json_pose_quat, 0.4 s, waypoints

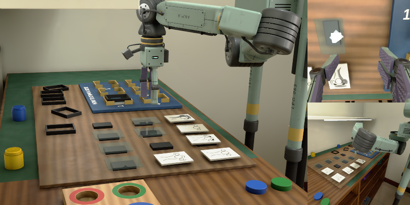R 550 50 877, 0 0 -100, -4 -100 0, 70. Base. Camera 899 1250 1209, -28 -92 -27, -96 28 2
{"arm": {"position": [0.550, 0.050, 0.877], "rotation": [0.001, -1.000, 0.021, 0.002], "gripper": 0.070}, "base": [0.000, 0.000, 0.000]}

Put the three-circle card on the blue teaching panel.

{"arm": {"position": [0.482, 0.186, 0.865], "rotation": [0.006, -0.999, 0.033, 0.004]}}
